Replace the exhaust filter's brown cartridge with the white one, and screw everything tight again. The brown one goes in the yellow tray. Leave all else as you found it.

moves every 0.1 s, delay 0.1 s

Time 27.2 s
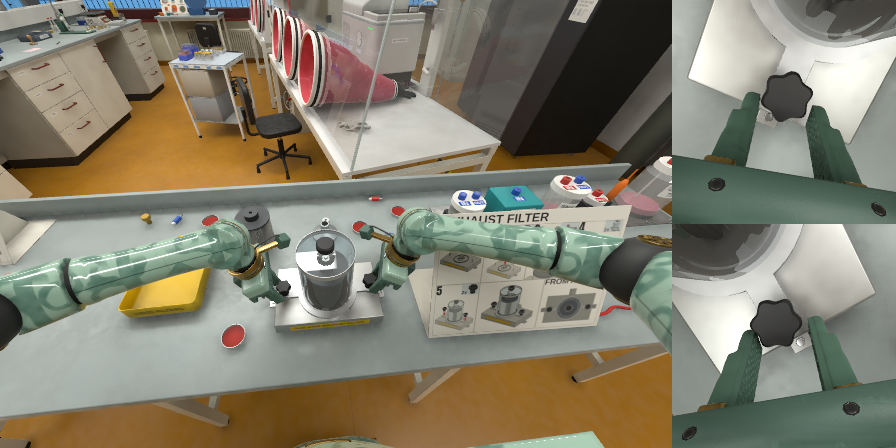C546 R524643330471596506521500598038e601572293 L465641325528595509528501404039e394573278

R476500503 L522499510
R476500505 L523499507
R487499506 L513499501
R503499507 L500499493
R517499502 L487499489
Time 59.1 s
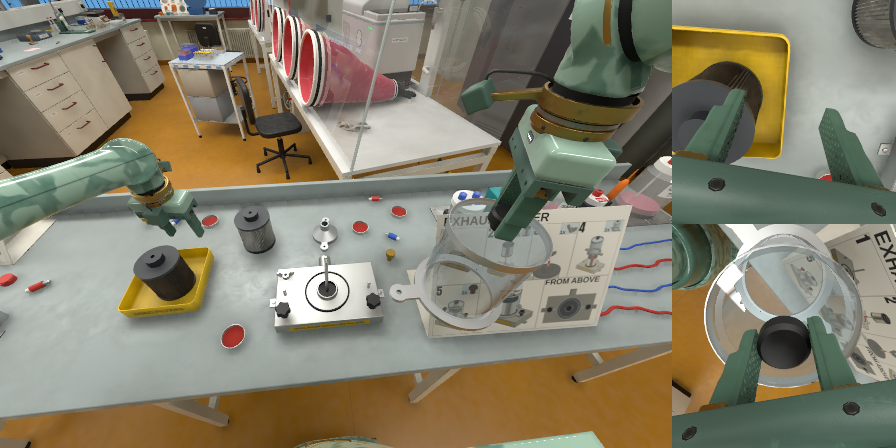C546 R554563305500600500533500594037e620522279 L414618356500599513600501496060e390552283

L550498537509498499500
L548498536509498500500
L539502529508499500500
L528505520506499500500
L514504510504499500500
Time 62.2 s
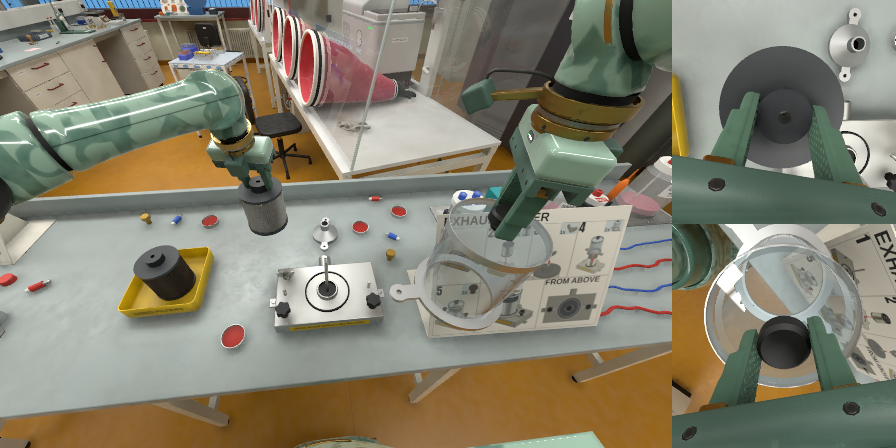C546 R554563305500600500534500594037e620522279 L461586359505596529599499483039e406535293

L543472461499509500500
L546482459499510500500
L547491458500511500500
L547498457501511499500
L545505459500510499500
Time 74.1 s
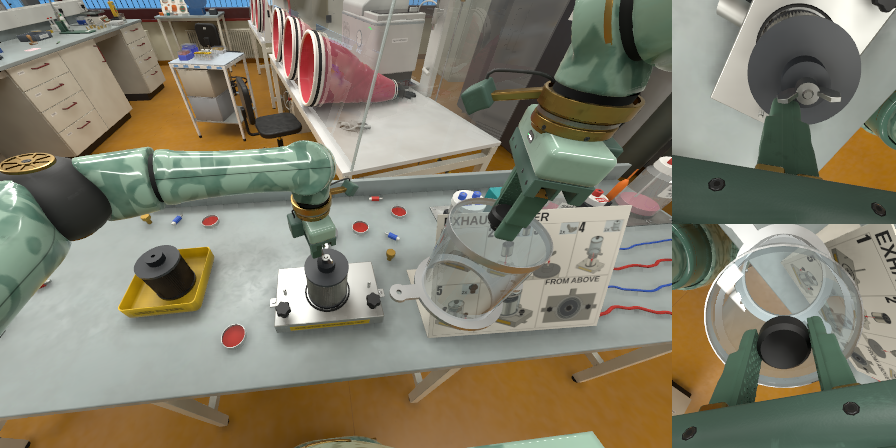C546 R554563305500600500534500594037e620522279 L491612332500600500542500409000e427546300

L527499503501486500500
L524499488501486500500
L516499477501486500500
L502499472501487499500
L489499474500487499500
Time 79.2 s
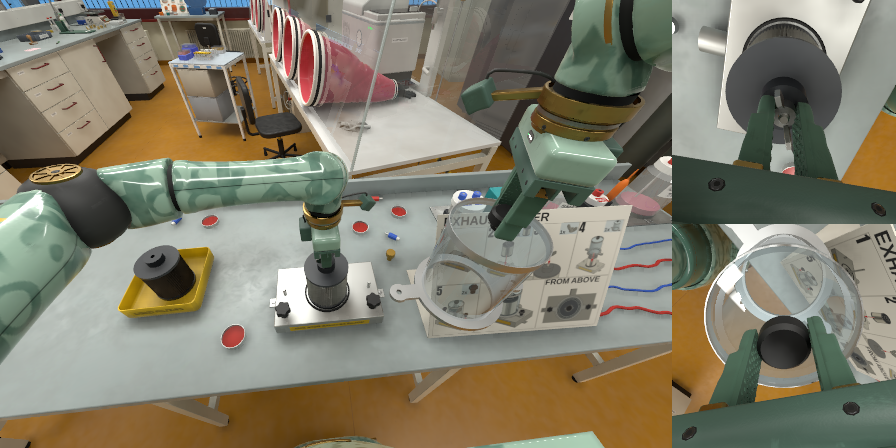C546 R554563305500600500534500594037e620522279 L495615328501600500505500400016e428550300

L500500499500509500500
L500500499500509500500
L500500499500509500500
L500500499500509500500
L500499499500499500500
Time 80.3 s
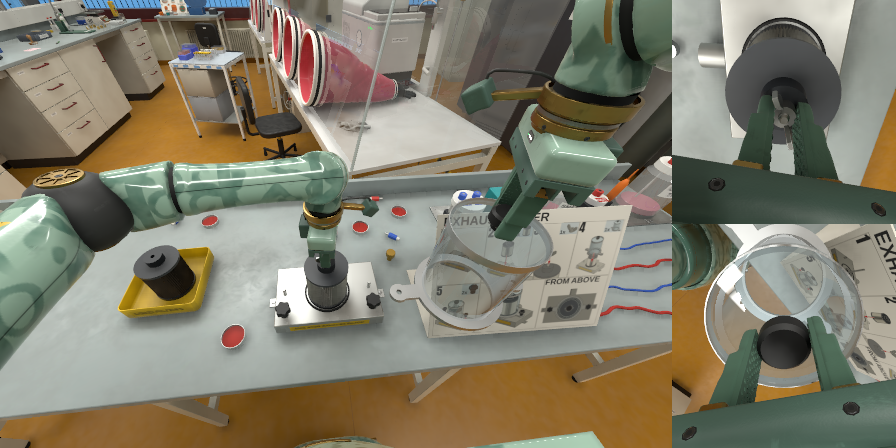C546 R554563305500600500533500594037e620522279 L495615328501600500492500400025e428551299

hold
hold
L499499500
L499488500
R499498500 L497475498500500500510
R485498505 L482476493500495500500
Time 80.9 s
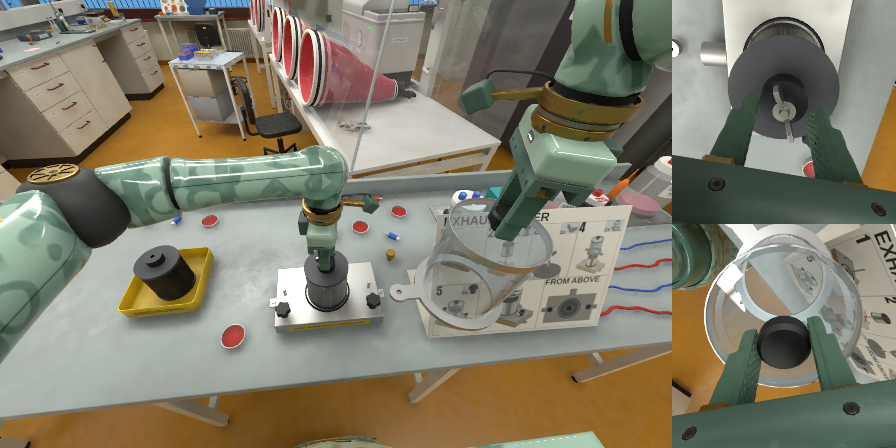C546 R554563305500600500533500594037e620522279 L495609327501600500492500400049e427548300

R466497512 L464485486500489500500
R450497517 L451494483500486500500
R443498520 L447498482500485500500
R441498521 L447499480499485500500
R441498522 L448499479499485501500
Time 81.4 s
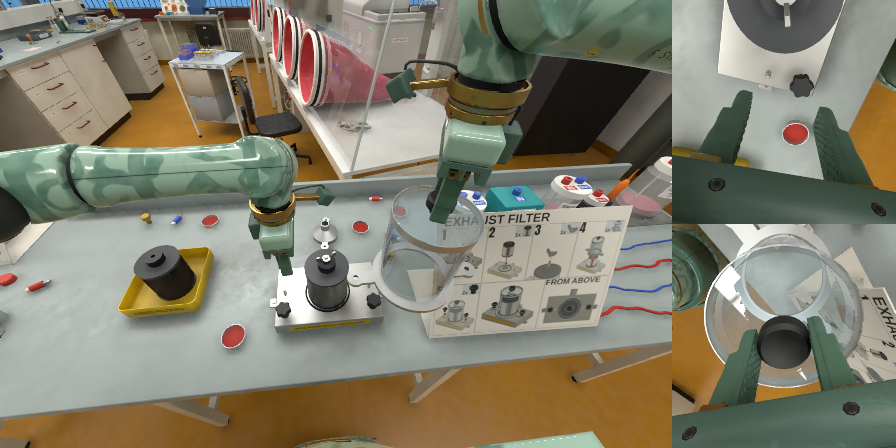C546 R529563315500600500533500594037e598516296 L471605319501600501516501401050e403542292

R441498522 L448499480499485501500
R440498521 L448500480499485501500
R443504520 L454500483499487501500
R448513519e448514514 L463500486500489501500
R467532513 L478500491500493500500
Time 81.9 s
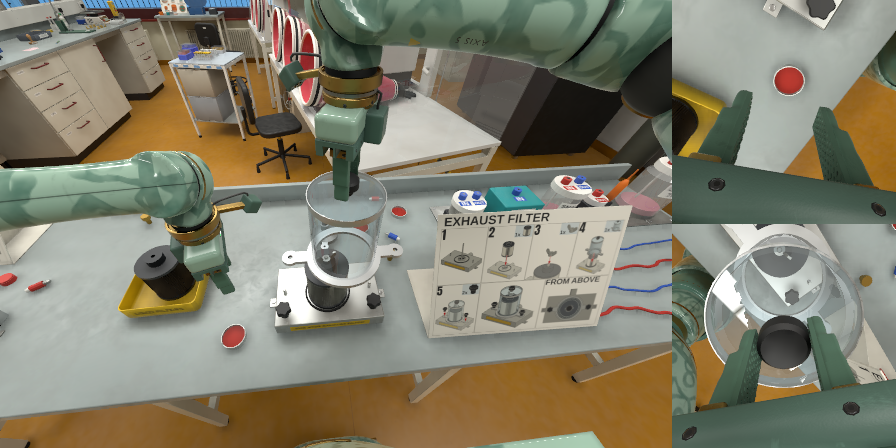C546 R499566327500600500533500594037e568517307 L446605310500600501540501409050e382540276

R487549505
R500555501 L501499499499500501500
R502551499
R501541498
R500533498
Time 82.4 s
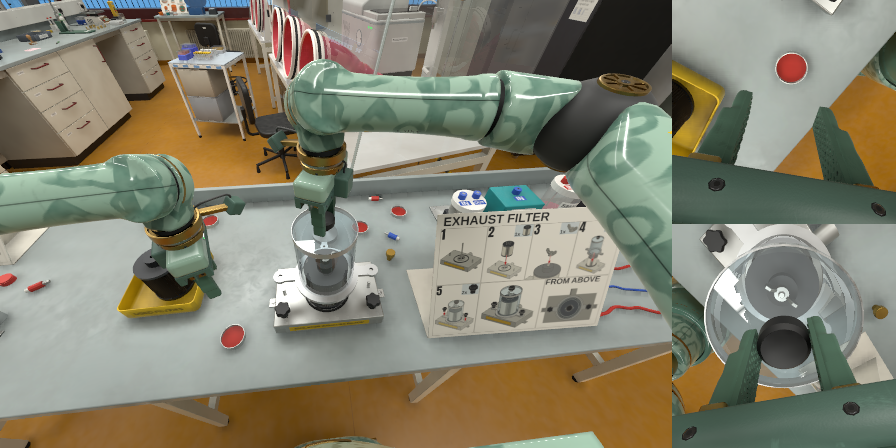C546 R495592329500600501533499594037e565535311 L443605309500600500542500409050e380540274

R500519499
hold
hold
hold
hold
hold
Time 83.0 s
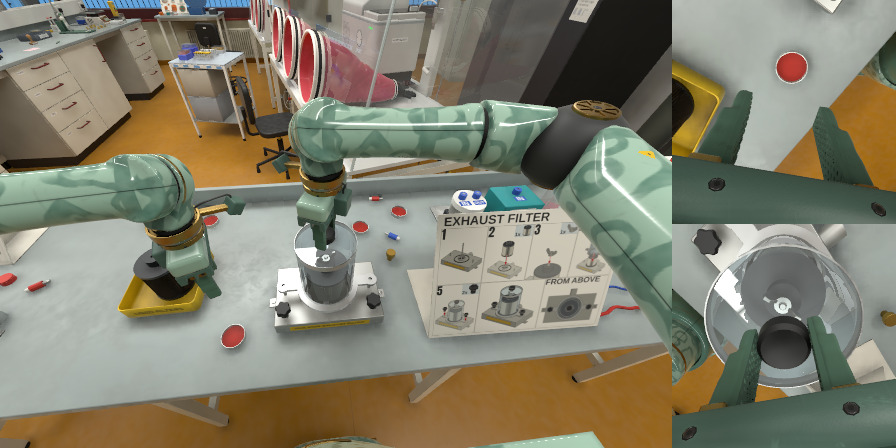C546 R495598329500600500533500594037e565538311 L444605309500600500542500409050e381540274

R501499499
R501501499
R500503499
R500504499
R500503499
R500503499
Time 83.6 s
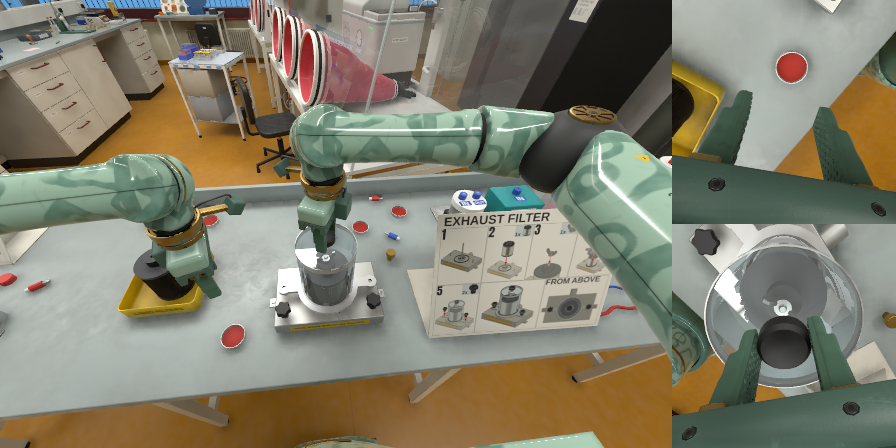C546 R495600328500600500533500594037e565540311 L444605309500600500542500409050e381540274

R500503499
R500504499
R500504499
R501503499
R501503499
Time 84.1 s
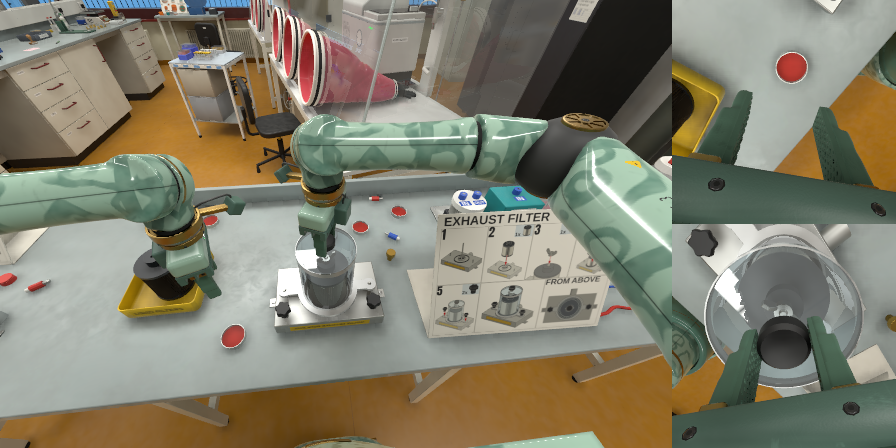C546 R495603328500600500533500594037e565542312 L444605309500600500542500409050e381540274

R500503499
R500503499
R500504499
R500503500
R501498499
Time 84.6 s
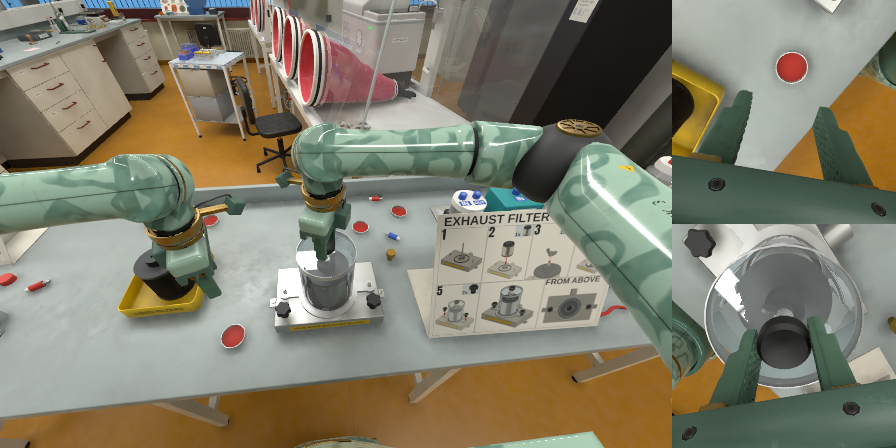C546 R495606328500600500533500594037e565543312 L444605309500600500542500409050e381540274

R501497499
hold
hold
R500498499
hold
R500499499500500500523
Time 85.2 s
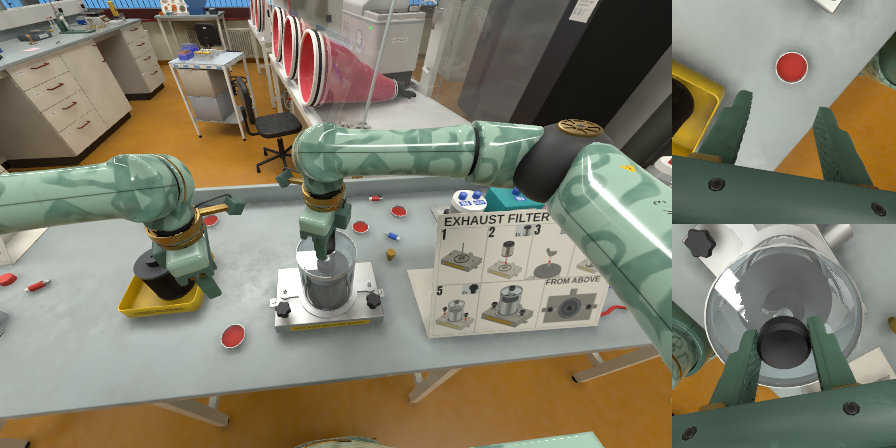C546 R495606328500600500533500594037e565543312 L444605309500600500542500409050e381540274

hold
hold
hold
R501497500 L503502500500501499500
R502484499 L515511502502503495500
R508473497500499500490 L529521504504505490500
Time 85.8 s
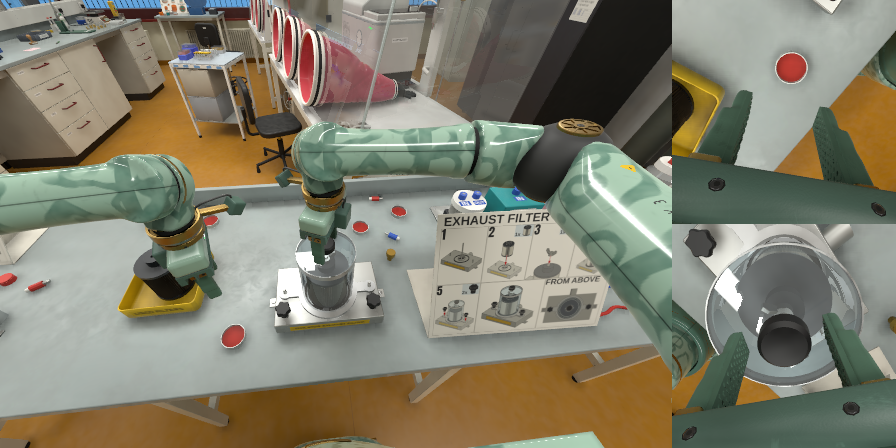C546 R495604328500600500533500594060e566541312 L445606310501600501541500409050e381542275

R527480492500497500500 L539529505505507486500
R546493487500495500500 L544534505506509485500
R556500484499494500500 L543539505506508487500
R556504483499494500500 L537541504505505490500
R547516485500494504500 L525536502
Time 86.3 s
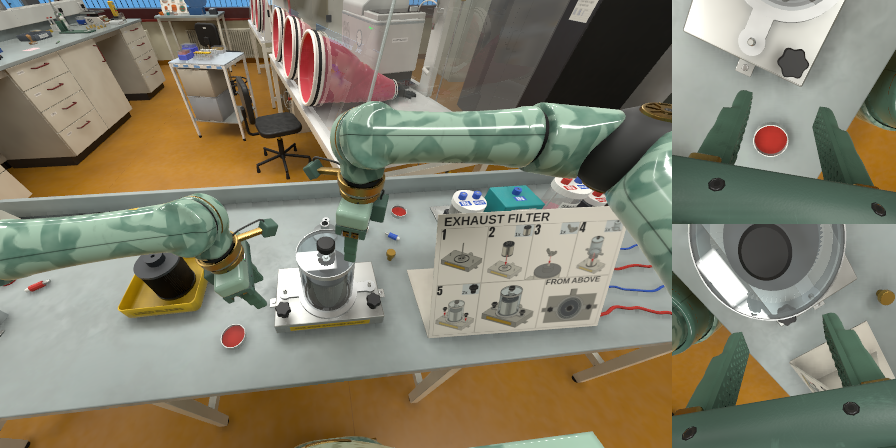C546 R515598322499600501526500597057e589539306 L466624312525597507529499404050e388560279

R535530487501495508500 L514529501502501498500
R515544492503497514500 L507516500
R496552497503499516500
R488554500503500514500
R488551501502501510500 L499500500
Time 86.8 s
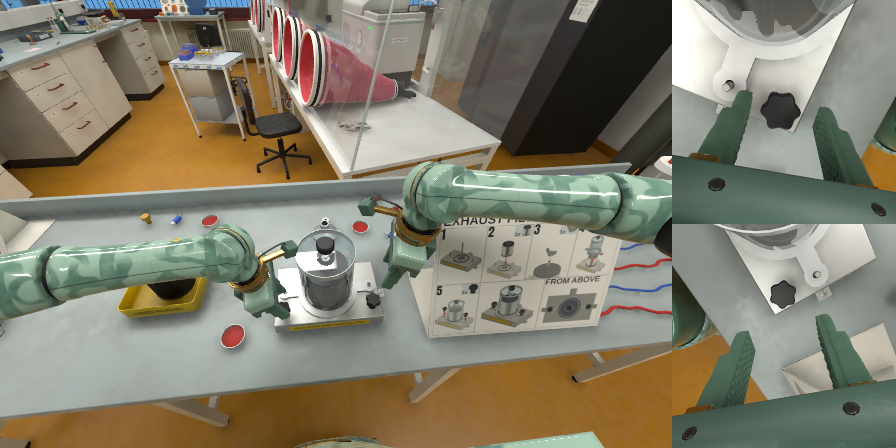C546 R525619318478597504520500598050e605560294 L471634313528596509528501404050e391566280

R491543499
R495532499
R497517500
hold
hold
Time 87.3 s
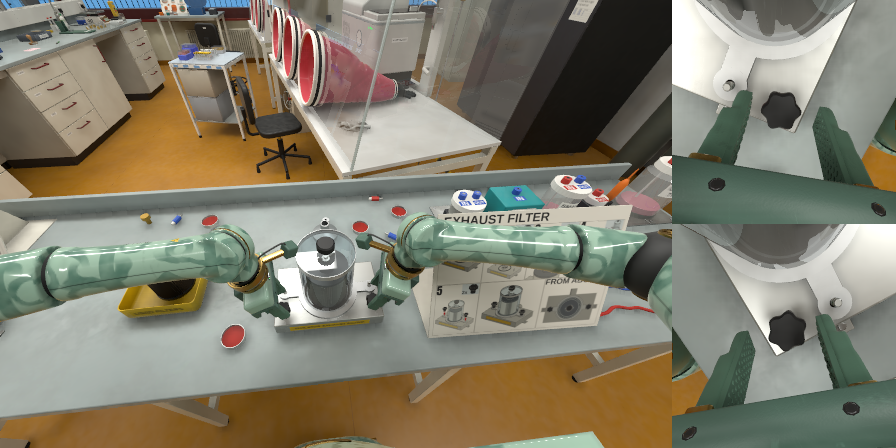C546 R521636318472596505520501598050e604569292 L471634313528596509528501404050e391566279

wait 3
R499499500
hold
hold
R500501500 L500501500
R501508500501500500500 L499508499499500500500
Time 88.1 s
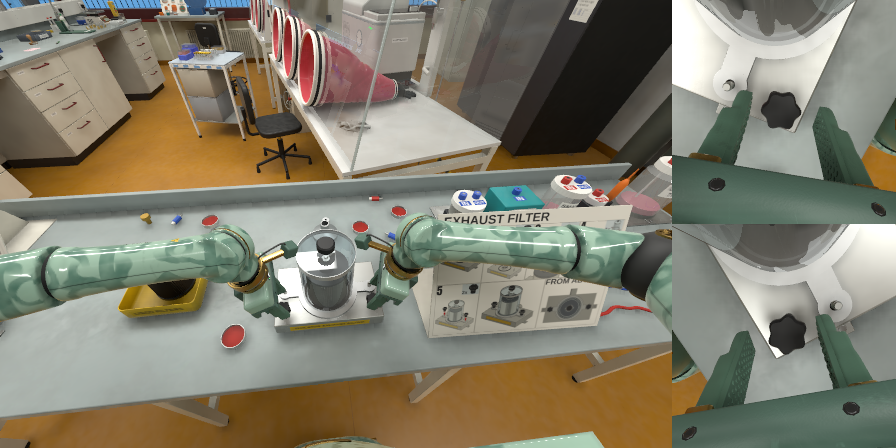C546 R521635318472596505520500598050e604569292 L471634313528596509528501404050e391566279

R501516500501499501500 L499516499499499499500
R500519500 L500519499
R500517500 L500517500500500500500
R500511499 L500511500
R500505500500501500479 L499505500500500500479
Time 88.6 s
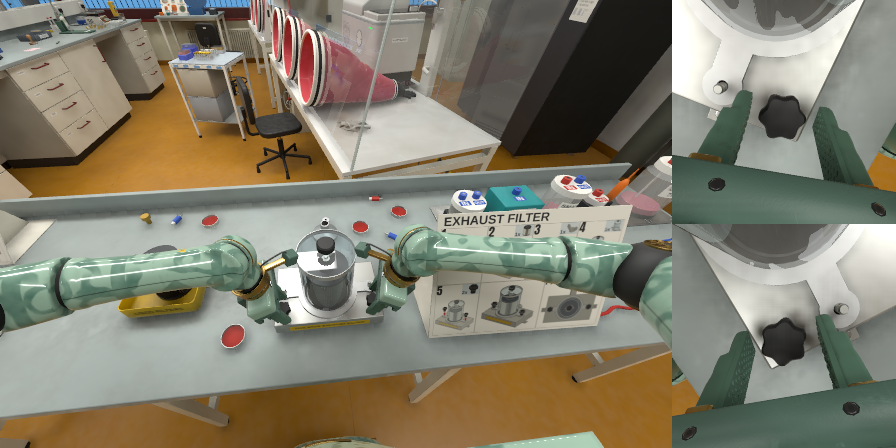C546 R521644318471596506519500598050e603573291 L471642313528596508528499404050e392571278

hold
R500500499 L500500499
hold
R500497499 L500498500
R500485501501499500493 L500485501500499500492
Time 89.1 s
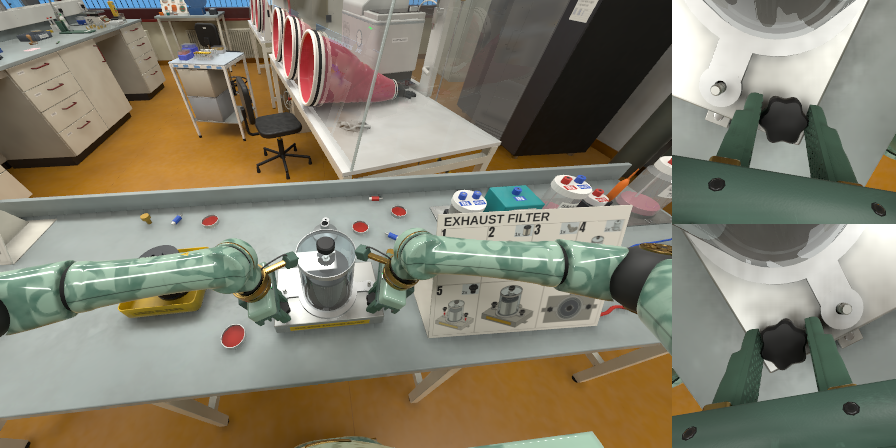C546 R521644318471596506520500598034e603574291 L471643313528596508528499404035e392571278

R499473506501497500504 L499473506500495500500
R498477519500493500500 L498477521500483501500
R497489531499490500500 L497489534500473500500
R498500528500492500500 L497500531501477500500
R499506517501495500500 L497507519501486500500
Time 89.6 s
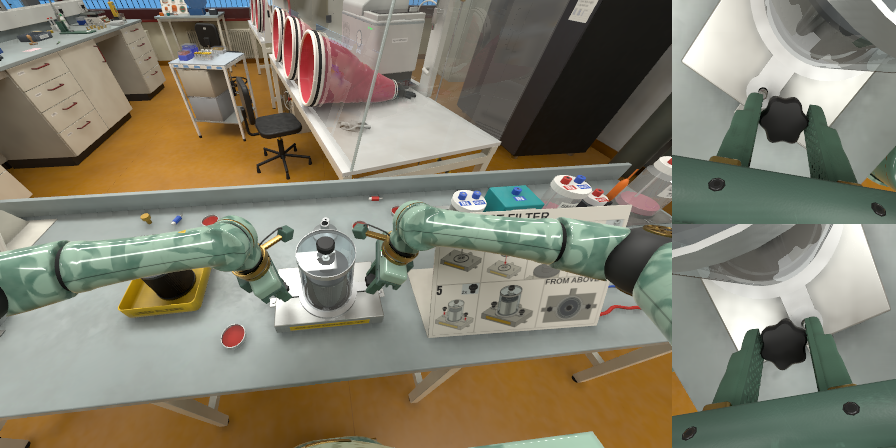C546 R520636328471596502508500600034e600569295 L470635324524596516556499417034e394566281

R499508506 L499509506501494500500
R500508501 L500507501501498500500
L500504499
L500502499
hold
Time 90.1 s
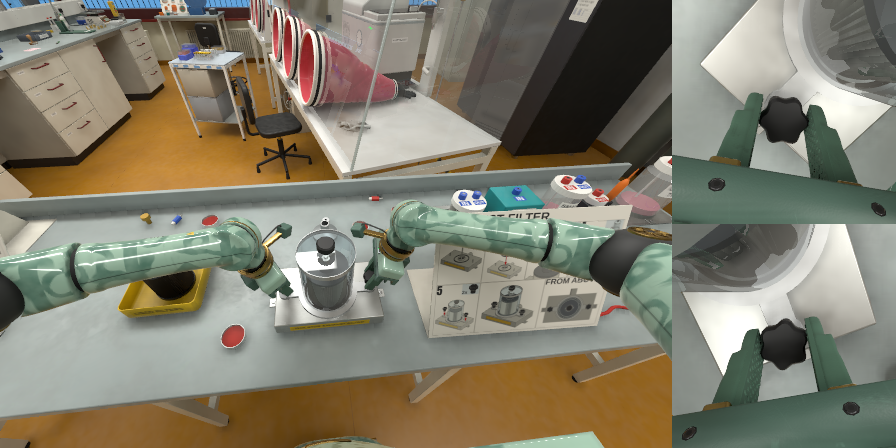C546 R520640330470596503506499600034e598571295 L470638326524596518561500421034e395568282

hold
R500503499 L500502500500488500500
R500505500 L500505501500476500500
R500505500 L500505500500475500500
R500503500500503500500 L500503500501483500500
